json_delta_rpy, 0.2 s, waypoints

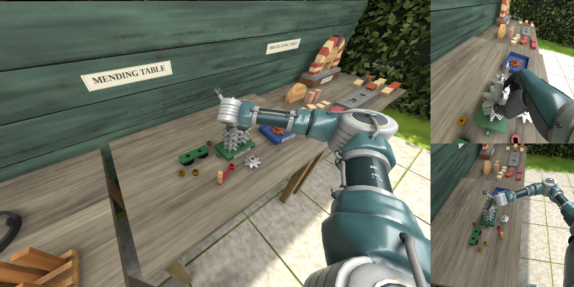R 622 -329 157, 46 6 -89, 16 -99 2, 24, tips 15 20 124, 15 74 125, 6 44 65, -10 42 57, -22 41 52. Base. Head -23 42. Camera 131 -36 576, 68 -28 -68, -39 -92 0

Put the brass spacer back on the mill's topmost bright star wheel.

{"arm": {"position": {"x": -29.1, "y": 5.5, "z": 10.1}, "rotation": {"roll": 0.1, "pitch": 0.1, "yaw": 2.3}, "grip": 0.39, "thumb": {"thumb_x": 0.0, "thumb_y": -9.1, "thumb_z": 0.0}, "index": {"index_x": 0.0, "index_y": 8.7, "index_z": -0.1}, "middle": {"middle_x": 0.0, "middle_y": 0.1, "middle_z": 6.5}, "ring": {"ring_x": 0.0, "ring_y": -1.0, "ring_z": 5.4}, "little": {"little_x": 0.8, "little_y": -1.3, "little_z": 5.3}}}
